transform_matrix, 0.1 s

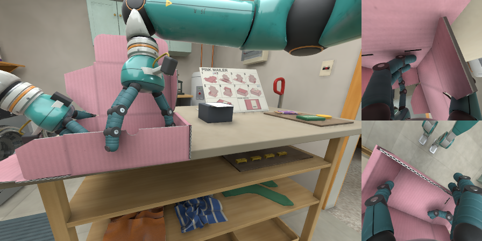R 447 -9 58, -24 1 -97, -61 78 16, 120, tips 0 -68 147, 12 72 147, -12 65 149. L 547 99 26, 30 -71 -64, 95 18 24, 42, tips 0 35 145, 12 -18 141, -12 -31 147. Base. Head -13 15. Camera 192 -20 151, 95 -21 -25, -22 -98 0
right matrix: -0.758 -0.608 -0.237 0.447 -0.627 0.779 0.010 -0.009 0.179 0.157 -0.971 0.058; gripper: 0.120; thumb: 0.000 -0.068 0.147; index: 0.012 0.072 0.147; middle: -0.012 0.065 0.149
left matrix: 0.051 0.953 0.297 0.547 0.680 0.185 -0.709 0.099 -0.731 0.239 -0.639 0.026; gripper: 0.042; thumb: 0.000 0.035 0.145; index: 0.012 -0.018 0.141; middle: -0.012 -0.031 0.147
base: 0.000 0.000 0.000
head: -0.219 0.253

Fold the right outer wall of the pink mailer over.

right matrix: -0.716 -0.660 -0.228 0.449 -0.673 0.739 -0.025 -0.017 0.185 0.135 -0.973 0.054; gripper: 0.118; thumb: 0.000 -0.064 0.147; index: 0.012 0.065 0.149
left matrix: 0.035 0.958 0.283 0.545 0.697 0.179 -0.694 0.104 -0.716 0.222 -0.662 0.004; gripper: 0.049; thumb: 0.000 0.034 0.145; index: 0.012 -0.033 0.146; middle: -0.012 -0.032 0.147
